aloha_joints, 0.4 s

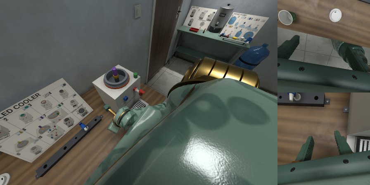R joints 3 28 -47 133 30 -103 71, 322 -111 127, 50 13 -86, 27 -96 1, 50. L joints 39 100 -33 130 130 -104 67, 301 415 347, 1 0 -100, 0 -100 0, 110. Torso joints 403. Base. Camera 89 -59 671, 36 -47 -80, -79 -61 0
[0.689, 1.744, -0.581, 2.267, 2.272, -1.819, 1.164, 1.00, 0.045, 0.495, -0.822, 2.313, 0.527, -1.793, 1.239, 0.45, 0.403, 0.000, 0.000, 0.000]

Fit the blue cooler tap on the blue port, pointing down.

[0.691, 1.746, -0.580, 2.267, 2.276, -1.819, 1.164, 1.00, 0.282, 0.063, -0.673, 1.925, 0.872, -2.276, 1.365, 0.45, 0.403, 0.000, 0.000, 0.000]
